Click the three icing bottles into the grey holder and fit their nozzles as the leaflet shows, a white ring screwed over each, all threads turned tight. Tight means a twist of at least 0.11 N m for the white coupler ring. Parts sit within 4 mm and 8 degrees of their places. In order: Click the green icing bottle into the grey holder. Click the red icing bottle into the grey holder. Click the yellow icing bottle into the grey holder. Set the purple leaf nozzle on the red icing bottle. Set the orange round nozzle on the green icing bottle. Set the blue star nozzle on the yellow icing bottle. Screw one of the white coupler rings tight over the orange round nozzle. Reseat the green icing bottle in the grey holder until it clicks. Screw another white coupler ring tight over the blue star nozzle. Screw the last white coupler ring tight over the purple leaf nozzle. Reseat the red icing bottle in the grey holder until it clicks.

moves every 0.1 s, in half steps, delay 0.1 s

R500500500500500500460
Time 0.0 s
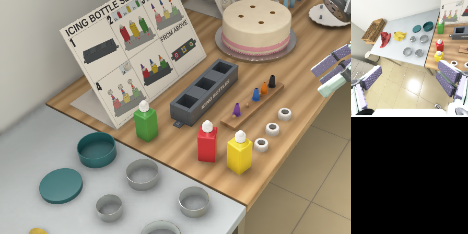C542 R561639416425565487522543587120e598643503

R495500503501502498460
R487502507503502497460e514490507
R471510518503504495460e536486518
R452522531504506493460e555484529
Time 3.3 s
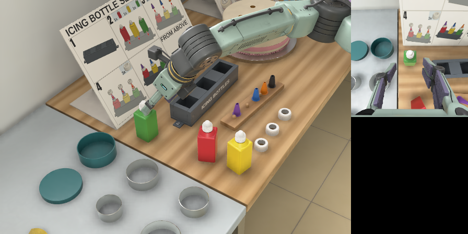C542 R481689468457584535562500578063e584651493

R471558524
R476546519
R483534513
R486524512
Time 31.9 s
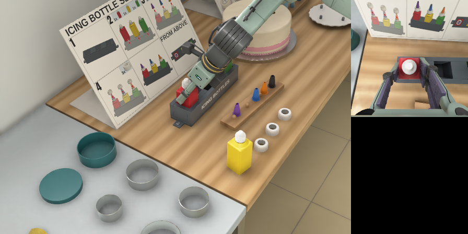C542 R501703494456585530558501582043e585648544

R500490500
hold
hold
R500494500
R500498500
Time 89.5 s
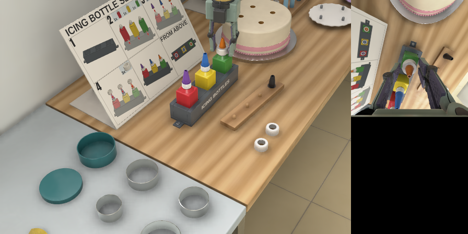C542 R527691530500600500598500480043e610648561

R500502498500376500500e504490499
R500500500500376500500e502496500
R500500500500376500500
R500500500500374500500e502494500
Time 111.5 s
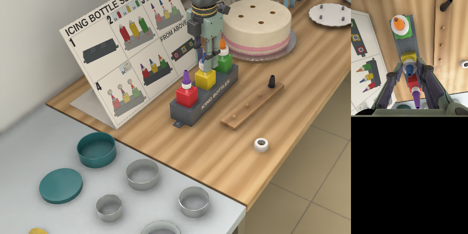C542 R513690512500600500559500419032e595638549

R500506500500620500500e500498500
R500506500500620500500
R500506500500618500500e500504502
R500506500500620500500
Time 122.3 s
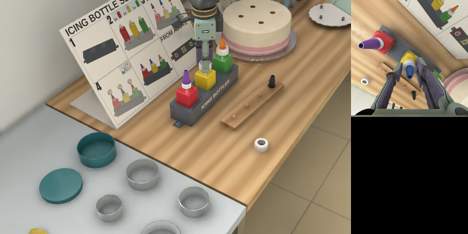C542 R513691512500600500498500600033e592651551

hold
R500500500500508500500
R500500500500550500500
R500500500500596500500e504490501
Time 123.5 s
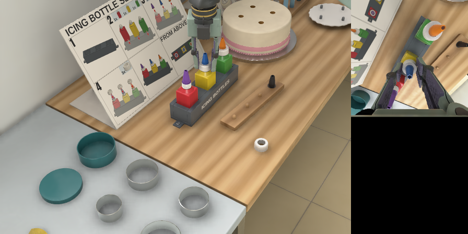C542 R514692512500600500598500479033e594645550

R498500500500624500500e505478497
R498500500500624500500
R498500500500624500500e504472493
R498500500500624500500
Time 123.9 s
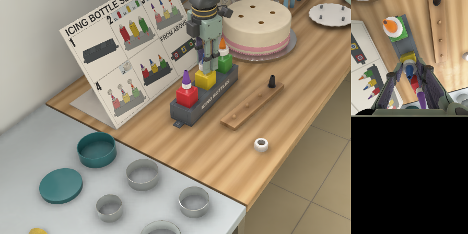C542 R514692512500600500545500411033e595641550

R498500500502624500500e506474492
R498500500502626500500e502498500
R498500500500624502500
R498500500500624502500
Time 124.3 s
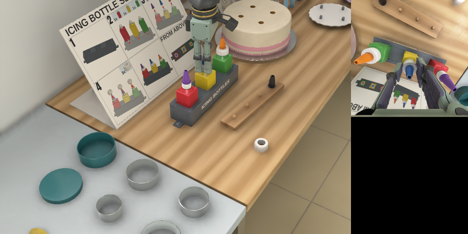C542 R514692512500600500450500414033e596637549

R498500500502626500500e502498500
R498500500502626500500
R500500500500626500500e500500500
R500500500500624500500e500504502
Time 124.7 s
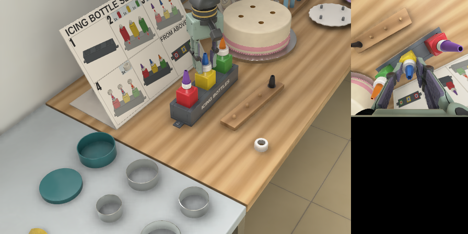C542 R514692512500600500403500475033e596636549

R500500500500626500500
R500500500500620500500
R500500500500578500500
R500500500500532500500
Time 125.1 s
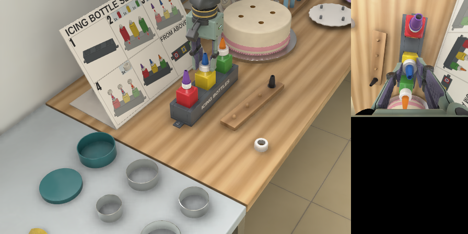C542 R513692512500600500416500555033e596636549

hold
hold
R500500500500502500528
hold
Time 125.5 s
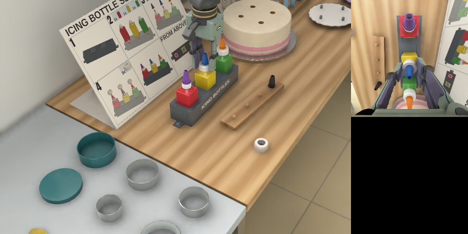C542 R514692512500600500420500559034e596635548

hold
hold
hold
hold
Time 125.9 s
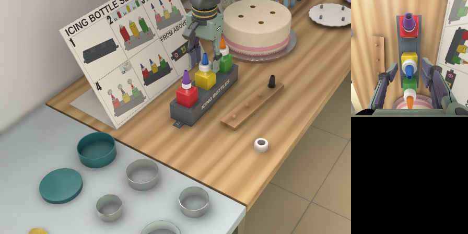C542 R514692512500600500420500560060e596635548

hold
R500500500500498500500
R500500500500496500500
hold
hold
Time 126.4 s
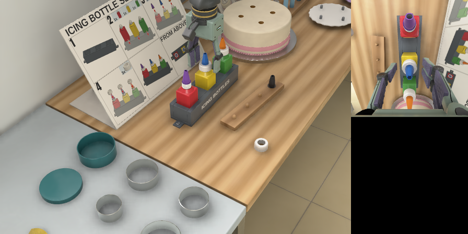C542 R514692512500600500419500559061e596635549

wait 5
R500486500
R501468498e502478491
R508442490
R513426480500496500487
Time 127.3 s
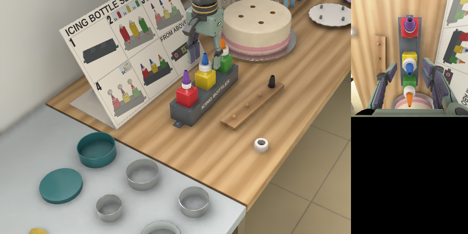C542 R514688512500600500419500558061e597634548

R518430473500478500500
R519452470500458498500
R518470473501442498500e499494494
R516480473500432500500e498500499
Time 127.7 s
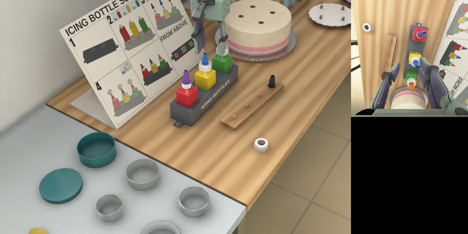C542 R517675506500600500409500541048e598628546

R516484473500428500500e496506501
R518488473500428500500e494510501
R518490473500430498500e494510501
R519492470500430498500
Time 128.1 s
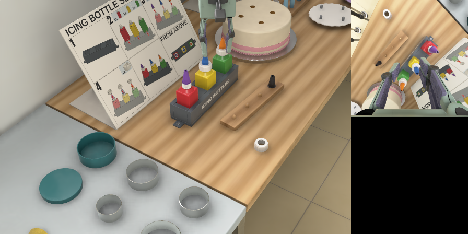C542 R521672500500600500401500485048e597630546

R521494468500428500500
R522498465500430500500
R524500463500428500500e491510498
R523500461500428500500
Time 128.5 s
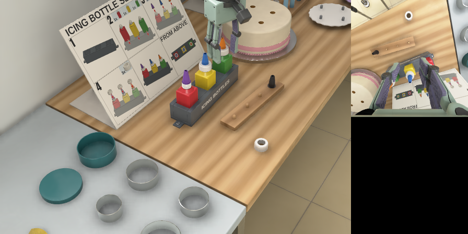C542 R525671494500600500418500443048e595632546

R524500463500430500500
R524500463500430498500
R524500465500430498500
R524500463500428500500e484514494
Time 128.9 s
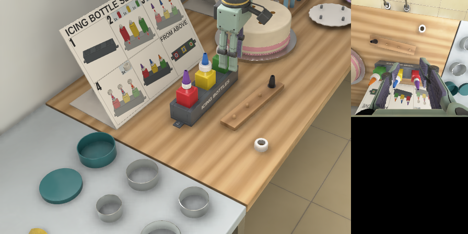C542 R530671486500600500457500410048e593636546

R526500463500428500500e494494491
R524500463500430498500e498484490
R522502465500430498500e492498492
R522504465500430500500e483512492
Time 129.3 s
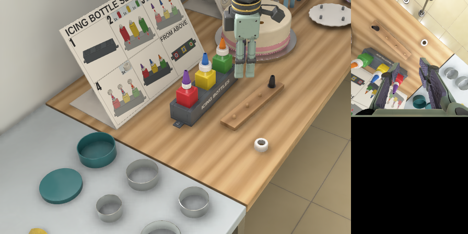C542 R535671478500600500507500400048e591636544

R520506466500428500500e490504492
R519508470500430500500e496492493
R520510472500428500500e492502494
R518512473500428500500e484518494
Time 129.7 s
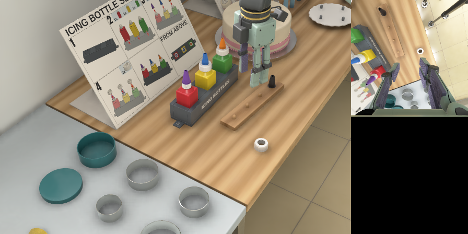C542 R540672471500600500556500417048e589636543

R514514476500430498500e488510493
R516518475500430498500e497498497
R519532470500440500500e493508498
R521550468500454500500e485526498
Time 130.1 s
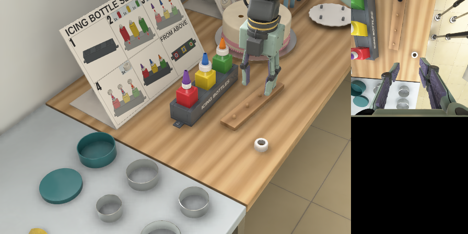C542 R543675466500600500589500454048e587637541

R517576471500476500500e484538500
R515596478e484550504
R509602487e490552509
R503596495e494548510
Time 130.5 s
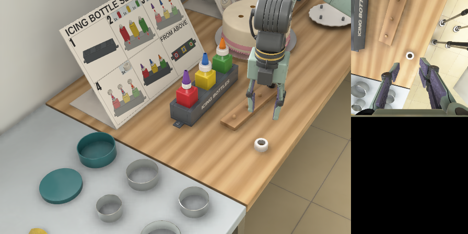C542 R546692460500600501595500469048e583645541

R500570500e501530510
R500544502
R500520502
R500506500
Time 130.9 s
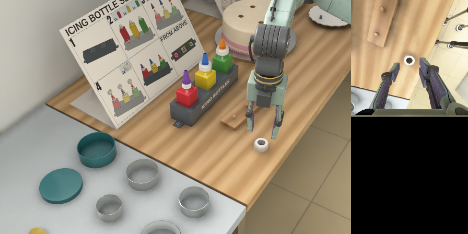C542 R547706460500600501595500468048e583652542

hold
hold
R500500500
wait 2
R500512500
R498526500
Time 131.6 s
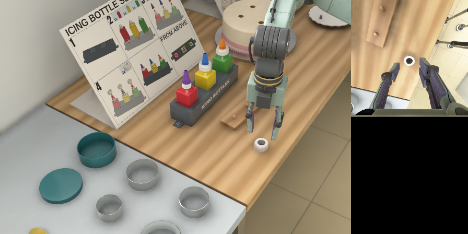C542 R547706460500600500595500468048e583652543

R498542499
R500552500
R500548500
R500536500
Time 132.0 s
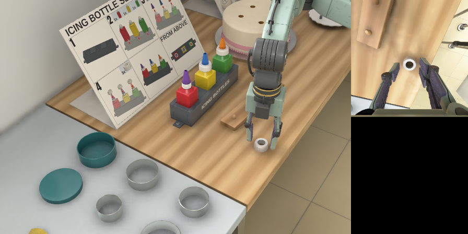C542 R546715460500600501595500468048e582656543

R500518500
hold
hold
R500500500500500500478
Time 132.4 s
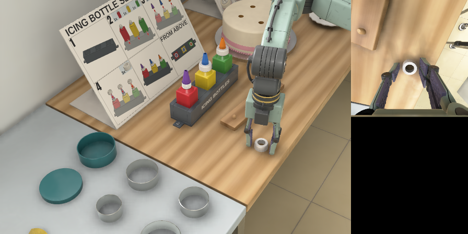C542 R546718460500600500595500468048e582659543

hold
hold
hold
hold
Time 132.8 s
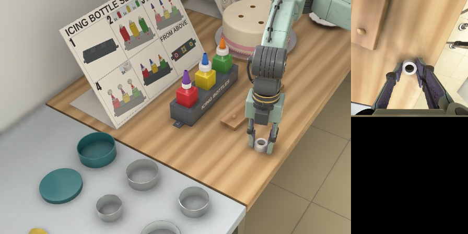C542 R546718460500600500595500468033e582659543

hold
R500500500500500500492
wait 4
R500486500e502486501
R500468500e502478500
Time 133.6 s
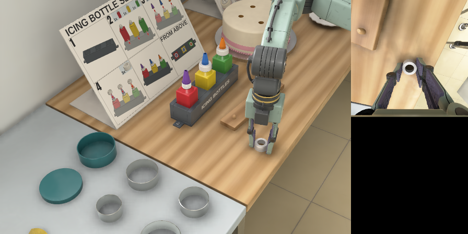C542 R546718460500600500595500468032e582659543

R500438500e504468501
R500416500e503460495
R498398500e504450493
R496390501500500498500e506446492
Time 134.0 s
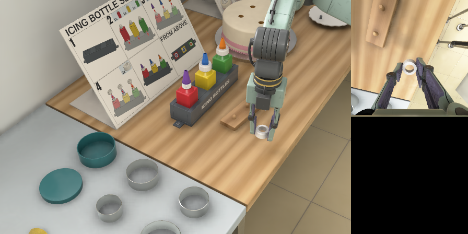C542 R546704460500600500595500468032e583653543

R488390509e506450490
R477396516500496498500e506456490
R467420523500476500500e506462490
R461446526500454500500e509464494
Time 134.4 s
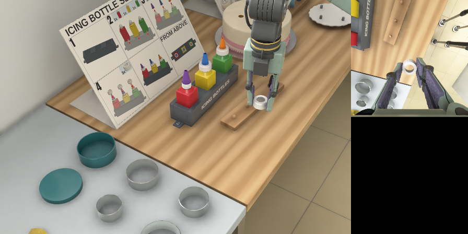C542 R543682463500600499596499471032e584643541

R462468528502440500500e503484495
R460478529500432502500e497500497
R456486530500430502500e501494498
R451490535500428500500e500494498
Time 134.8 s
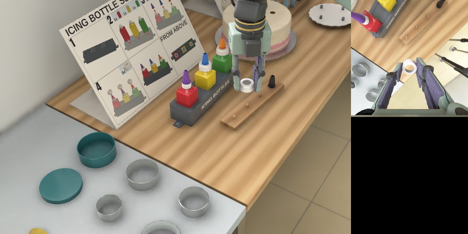C542 R535675468500600500599500515032e585639540

R448494538500428500500e495504497
R446498539500426502500e497496495
R444502539500428502500e497498495
R443500542500430502500e490508492
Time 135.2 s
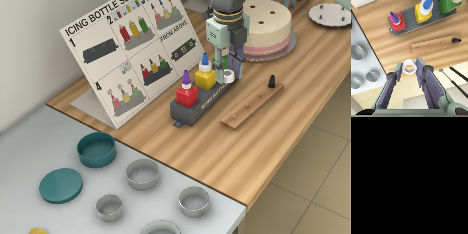C542 R524674477501600500578499562032e584638539

R432502548500430502500e482514488
R423504555500428502500e487494483
R428506551500428502500e487496483
R439506544500428502500e483504482
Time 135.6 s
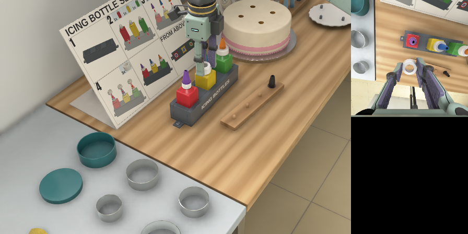C542 R508675488501600500532500595032e580639535

R455508532500432502500e484512486
R468510521500438502500e487512489
R481510513500454502500e493510496
R491508506500474502500
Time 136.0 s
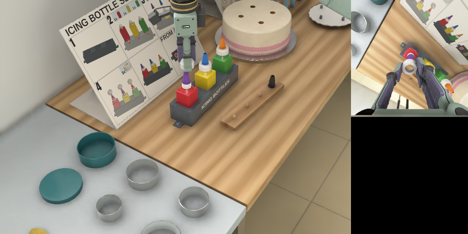C542 R501676493501600500493500600032e578641533

R497506503500488500500
hold
R500500500500500500500
hold
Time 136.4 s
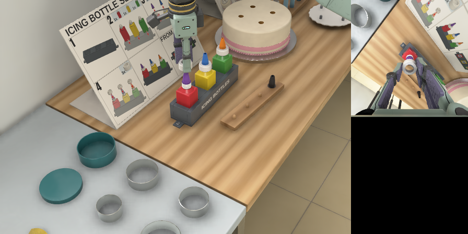C542 R500677494501600500485500599032e577642533

hold
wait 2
R500510500
R500522500
R500538502
